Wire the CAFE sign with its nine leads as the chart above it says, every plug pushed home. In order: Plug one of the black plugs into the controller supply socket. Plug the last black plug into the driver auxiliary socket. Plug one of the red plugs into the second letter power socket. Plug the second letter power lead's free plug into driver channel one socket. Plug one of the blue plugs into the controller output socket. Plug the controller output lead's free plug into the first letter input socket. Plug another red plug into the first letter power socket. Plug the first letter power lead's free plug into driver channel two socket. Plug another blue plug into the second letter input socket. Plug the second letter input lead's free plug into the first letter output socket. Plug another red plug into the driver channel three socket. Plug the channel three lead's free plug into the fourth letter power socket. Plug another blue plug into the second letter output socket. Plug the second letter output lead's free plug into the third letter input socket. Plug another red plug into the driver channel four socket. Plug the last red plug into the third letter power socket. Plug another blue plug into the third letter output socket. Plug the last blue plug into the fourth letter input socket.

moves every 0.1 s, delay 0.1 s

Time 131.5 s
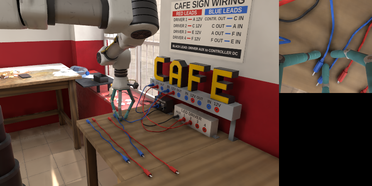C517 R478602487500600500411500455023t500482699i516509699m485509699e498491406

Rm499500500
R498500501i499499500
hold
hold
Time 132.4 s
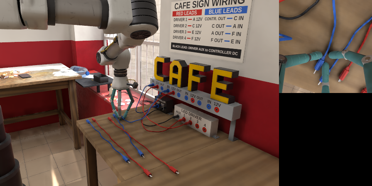C517 R478602488500600500411500455015t500486699i512507699m488507699e498491406

Rt500499500m504497500
Ri496498501m500499500
Ri497498501
Ri496497500
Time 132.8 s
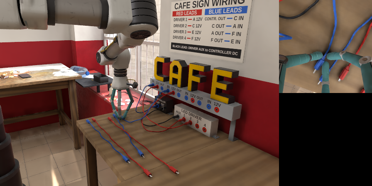C517 R478602488499600500411500455011t500486700i507505700m489506700e498491406

Ri495497500
Rt500507498i493495497m509495497
Rt500514495i485491492m518490493
Rt500521492i478487487m525486488
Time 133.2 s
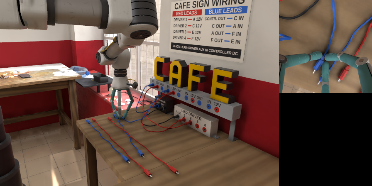C517 R478602488499600500411499455005t500487699i503502699m492505699e498491406

R499500500
Rt500515495i483490492m515489493
Rt500512496i486491493m512491494
hold
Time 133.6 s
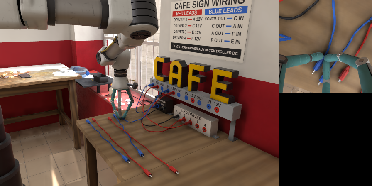C517 R478602488499600500411500455001t500489698i502502698m495505698e498491406

hold
R499493500
R500485500500501499500
R503468502500508499500
R507454503500517499500e503474493
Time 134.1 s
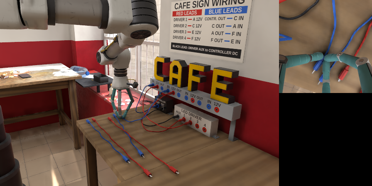C517 R478600488500600500410500456002t500488698i502502698m495505698e498489406

R512449506501527499500e503472492
R515452506501533499500e502474493
R517459507501537500500e501480495
R520463508501538500500e499482498
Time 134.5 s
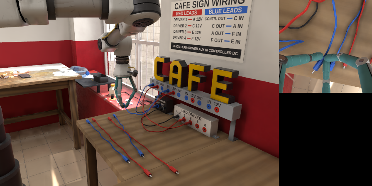C517 R483584489501600501401501484002t500488698i502502698m495505698e499480403

R522468510501539500500
R524471511501539499500
R526476512501540499500
R528478513501540499500e498492506
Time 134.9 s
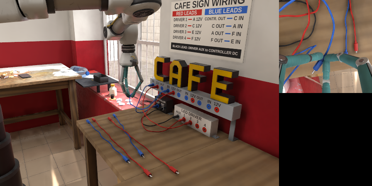C517 R489575492502600502403501523002t500488698i502502698m495505698e499477403

R532481515501539499500
R535484516502538499500
R536490518502534499500
R536496517502528499500e495503515
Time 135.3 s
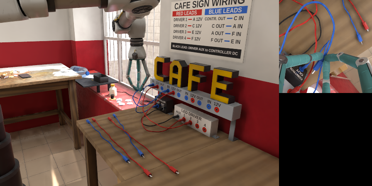C517 R501568497503600502426501567002t500488698i502502698m495505698e497475407

R530502516501519499500
R525505513
R516505510
R509505506
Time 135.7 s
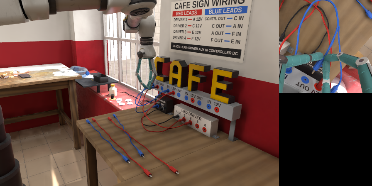C517 R512569503504600502442500581002t500488698i502502698m495505698e495477412

hold
hold
hold
R499499500
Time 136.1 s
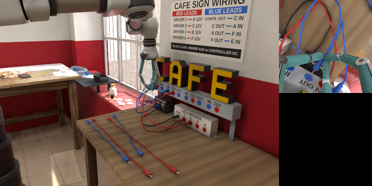C517 R514570504505600503442501581002t500488698i502502698m495505698e495478413

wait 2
R503500502
R507500504501499501500
R509502505
R508503506
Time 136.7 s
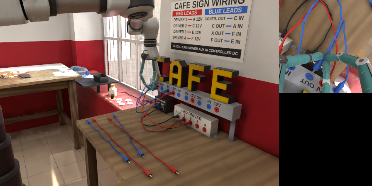C517 R515570504504600503441500581002t500488698i502502698m495505698e495479414

R505504505
R504503505500500499500
R503502504500500498500
R502500503501500497500
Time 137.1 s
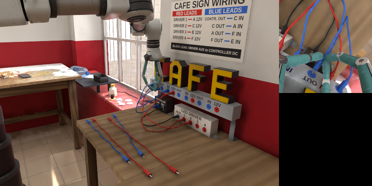C517 R518572506504600504441499581002t500488698i503502698m495505698e494480416

R502498502502500496500
R502496502503500496500
hold
Rt500515495i483490492m514490493
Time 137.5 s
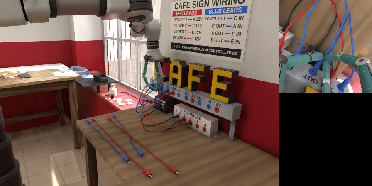C517 R519572507507600505441500581002t500488698i503502698m495505698e494480414

Rt500517494i481489490m517488492
Rt500518493i479487489m519487490
hold
Rt500518493
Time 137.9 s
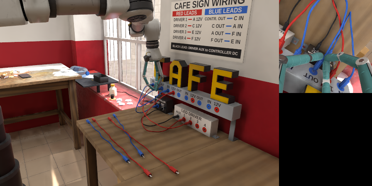C517 R519572507508600506441500581001t500488698i503502698m496504697e494480414

R502497502501500498500t500527488i468481480m530481482
R502497502502500497500t500534484i461477474m537477476
R504497503503500495500t500534484i460477473m537477476
R505497504503500494500e501496496
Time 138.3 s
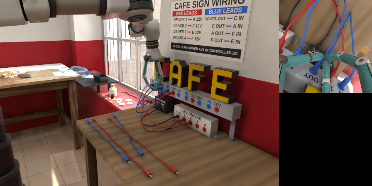C517 R519572507509599507441500581000t500490698i503501698m497503696e495480413

R506497504504500494500e502497497
R507496505504500494500e501495497
R509497505504500494500t500531486i461478475m534479479
R510498506504500493500t500526489i467481480m528482484
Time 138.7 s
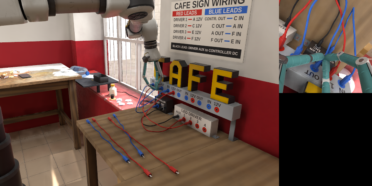C517 R520571508515598510441501581000t500490698i503501698m498503696e495478412

R509499506504500494500t500520492i471485484m522486488
Rt500521492i469484483m524485487
Rt500522491i468483481m525484486
Rt500523490i467483480m526483484
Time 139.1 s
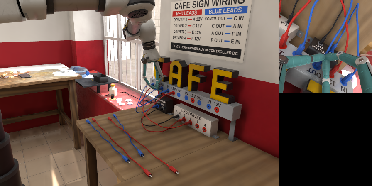C517 R521571508520597513441501581000t500492697i504501699m498503696e496477411

Rt500524490i466482479m527483484
Rt500525489i465481478m528482483
R507499505
R502499502t500517493i475487485m519487489
R497499499501499499500t500502500i495499496m501498499
R495498497500499500500t500491503i510507501m488506503
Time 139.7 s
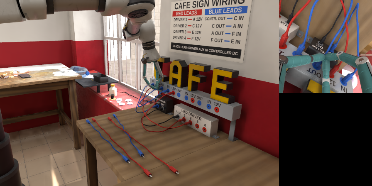C517 R521571508520597513441501581000t500492697i504501698m498503696e496477410

R492496495498499503500t500489503i512509501m487506503
R488493493495500508500t500489503i513508502
R485490492492500512500t500496501i506504501
R487491494493500511500t500501500i501500500
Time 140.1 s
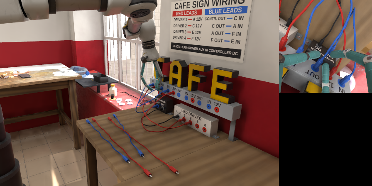C517 R518570506514599509441500581025t500480700i517510700m485509699e496477410

Ri499499500
hold
hold
hold
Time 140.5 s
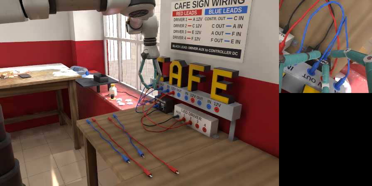C517 R516569505507600506441500581023t500482700i516509700m485509699e495477412

hold
R494495490
R490492478500501500500
R489491456500508501500
R491494439501516502500e517484443
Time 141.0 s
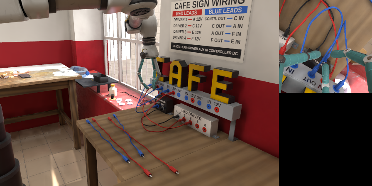C517 R514567499508600506442500582023t500482700i516509700m485509699e498475405

R495499428501524502500
R498503425501529503500
R501505427500532503500
R503507430500535504500
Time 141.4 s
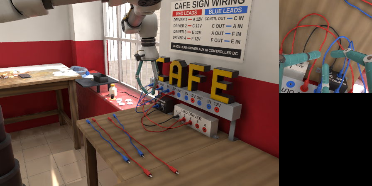C517 R513568475507600505469497595023t500482700i516509700m485509699e503471383

R505509432500536504500e503504441
R506511433500537504500e500505442
R506511434500537503500e496504442
R506513435499538503500e494507443
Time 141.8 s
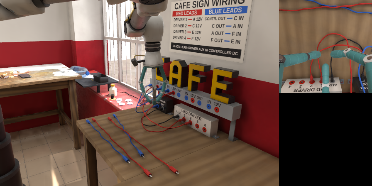C517 R515571453504600503510496599023t500482700i516509700m485509699e503472363

R507514435499538503500e491509442
R508514435499537503500e489512444
R508517434499536502500e486514444
R508520433499535502500e483514445
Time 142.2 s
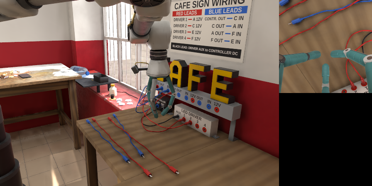C517 R518576431502600502551498586023t500482700i516509700m485509699e500475344

R509523432499533502500e480514445
R509525432499530502500
R509527438499523501500
R508528447499516500500
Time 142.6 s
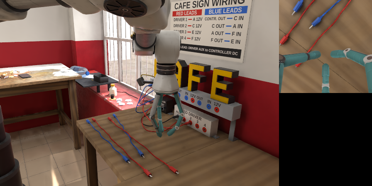C517 R521585408500600501578499563023t500482700i516509700m485509699e493480326

R505527461499509500500
R504524474
R501518486
R500512493
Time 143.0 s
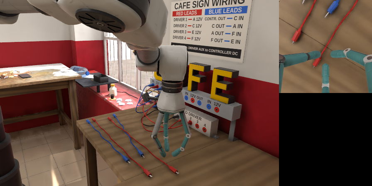C517 R523593398500600500582500557023t500482700i516509700m485509699e490483321

hold
hold
hold
R499499501
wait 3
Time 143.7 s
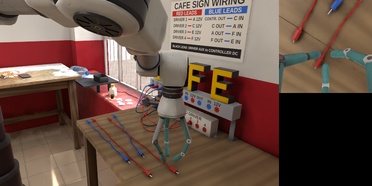C517 R523595397500600500582500557023t500482700i516509700m485509699e489485320

R500505499500504500500
R501511498500507500500
R501515498500507500500
R500514499
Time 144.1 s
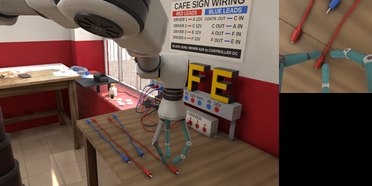C517 R524598396500600500585500552023t500482700i516509700m485509699e490486321

R499510500
R499507500
Re499506499
hold
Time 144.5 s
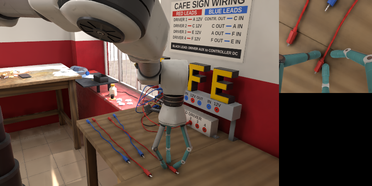C517 R524602396500600500586500551023t500482700i516509700m485509699e490487322

R500499499
R500500497
R501500497i499500500
hold
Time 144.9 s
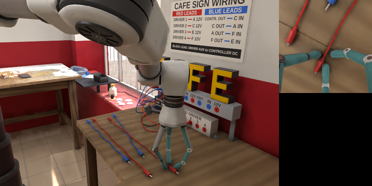C517 R524602396500600500586500551023t500482700i516509700m485509699e490488321

hold
hold
Rt500503500i497499500m502499500
Rt500505500i495498500m503498500
Rt500505500m503498500
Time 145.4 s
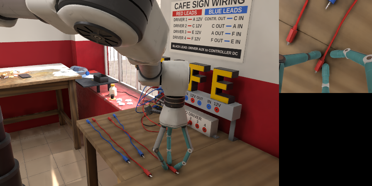C517 R525602395500600500586500551019t500485700i514508700m486508699e490488321

Rt500505500i496497500m503498500
Rt500506500i496497500m504498500
Rt500502500i496497500m504497500
Rt500500499i495498500m499500500
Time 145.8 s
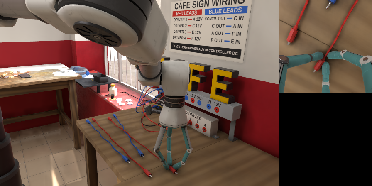C517 R524602395500600500586500551011t500488700i509505700m489507700e490488321

Ri495497500
Ri495497500
Ri495497500
Rt500499500i495497500
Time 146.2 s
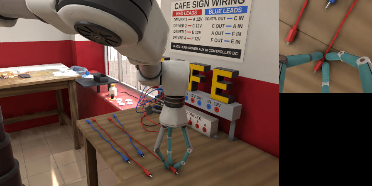C517 R525602396500600500586500551010t500487699i505503700m487508700e490488321

Ri494497499
Ri494497499
Rt500507498i491495496m509495497
Rt500515495i483491491m518489493
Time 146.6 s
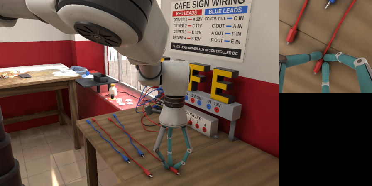C517 R525602396500600500586500551005t500487699i501501700m489507699e490488321

Rt500520492i477487487m523486489
Rt500519493m520488490
Rt500515495i480488490m516491493
Rt500513495i483490491m513493494
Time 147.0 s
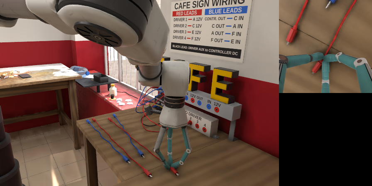C517 R525602395500600500586500551000t500489698i501501699m494504697e490488321

Rt500515495i480488490m515491494
Rt500513495i483490491m513492494
hold
Rt500512496i484490492m512493495
R498496501
R499490502t500513495i483490491m513492494
R501480510500496499500t500512496i484490492m512493495
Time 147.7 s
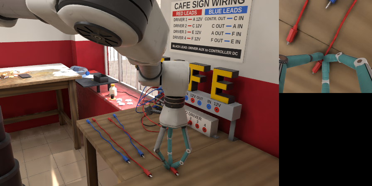C517 R524602395500600500586500551000t500489699i501501699m494504697e490488321

R504469524500488499500
R507466537501478498500
R509472543501470498500
R510481543501464498500e516491531
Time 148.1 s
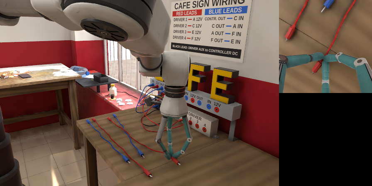C517 R526593403501600501577499563000t500489699i501501699m494504697e493485326

R509488541500461498500e516492533
R509492540500460497500e514494531
R509495538500460497500e513496532
R510497536500460496500
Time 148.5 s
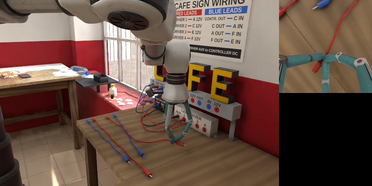C517 R530589417503600502543497590000t500489699i501501699m494504697e498483337

R510498536500460496500
R510501536500459496500
R511502536499459496500
R513503538499460496500
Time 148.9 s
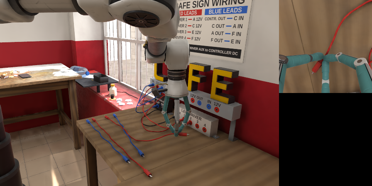C517 R534589429506600504498497600000t500489699i501501699m494504697e501483347

R515505539499460495500e509503540
R517508539499463496500
R518511537499467496500
R518512533499476497500
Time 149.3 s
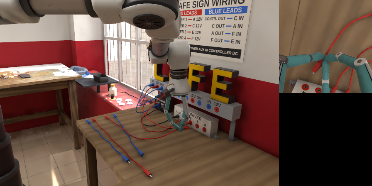C517 R540592442508600505455499589000t500489699i501501699m494504697e504484360

R516512526
R513510518500494498500
R509507511
R505503506
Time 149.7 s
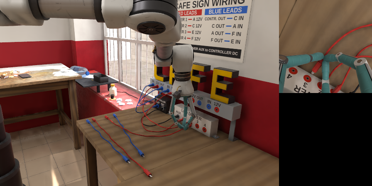C517 R545596449509599505441501581000t500489699i501501699m494504697e504486368

R502501502
hold
hold
hold
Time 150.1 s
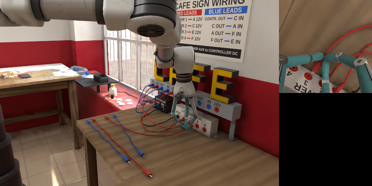C517 R547597451510599506441501581000t500489699i501501699m494504697e504488370

R503499502500502501500
R507500504
R509502506500502501500
R507503506
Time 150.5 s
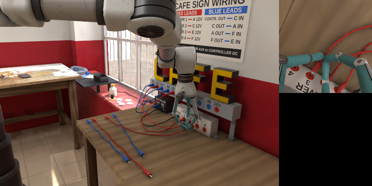C517 R549597452509599506442500582000t500489699i501501699m494504697e504488372

R505503506500501500500
R504502505
R503501504500500499500
R502499503501500498500
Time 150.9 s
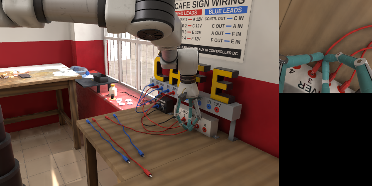C517 R551599453508599506443500582000t500489699i501501699m494504697e504490374

R502496502502500496500
R503494502503500496500e500496494
R502494502t500513495i483490491m513492494
R502495502501500498500t500515495i480488490m515491493
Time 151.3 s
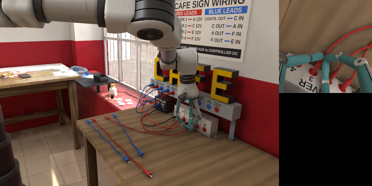C517 R552598454512599508443500582000t500489698i501501699m494504697e504489373

Rt500517493i478487488m518489491
Rt500518493i477486487m519489491
hold
hold
R502498503502500497500t500527488i466480479m529483484
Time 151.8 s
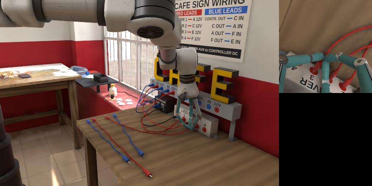C517 R552598454512599508443501582000t500489698i501501699m494504697e504488373

R503498504503500495500t500533484i459476472m537478477
R504498504504500494500t500534484i458476471
R506497505504500493500m537479477
R508497505504500493500t500534483
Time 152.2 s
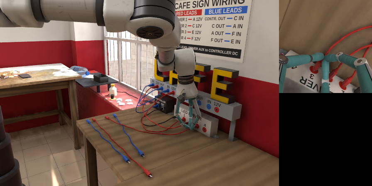C517 R553598455517598511443501582000t500490698i501501699m495502696e504489371

R508497506504500493500
hold
hold
R507496506502500498500
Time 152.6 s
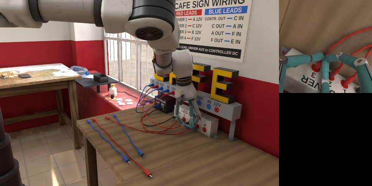C517 R553598455522597513443502582000t500490698i501501699m496502696e504489369

hold
hold
R502495503
R497495500t500529487i465479477m530483483
R495494498500499500500t500512495i487492491m512493495
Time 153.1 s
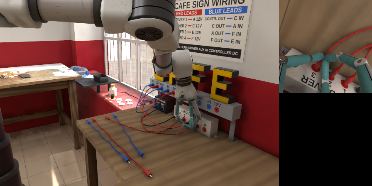C517 R553598455522597513443501582000t500489698i501501699m496502696e504489368

R492493497499499503500t500497500i509505499m494504502
R489491494495500508500t500493501i515508501m489507503
R485489492492500512500t500491502i517509502m489506503
R487490494493500511500i510505502m494504502
